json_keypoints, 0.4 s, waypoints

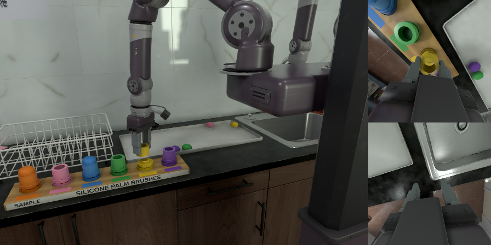R 334 -217 199, 13 -1 -99, -11 -99 0, 55. L 313 425 97, 4 4 -100, 68 -73 0, 46. Base. Camera -492 554 451, 89 -32 -31, -34 -94 -2
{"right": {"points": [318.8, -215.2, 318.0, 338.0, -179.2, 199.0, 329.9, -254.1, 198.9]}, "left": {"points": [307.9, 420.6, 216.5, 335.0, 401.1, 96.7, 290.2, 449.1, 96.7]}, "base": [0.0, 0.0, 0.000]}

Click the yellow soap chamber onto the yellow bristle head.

{"right": {"points": [318.9, -214.9, 318.0, 338.0, -179.1, 199.0, 329.9, -253.9, 199.0]}, "left": {"points": [300.9, 414.7, 198.5, 323.3, 400.1, 78.6, 287.9, 437.9, 78.6]}, "base": [0.1, 0.1, 0.000]}
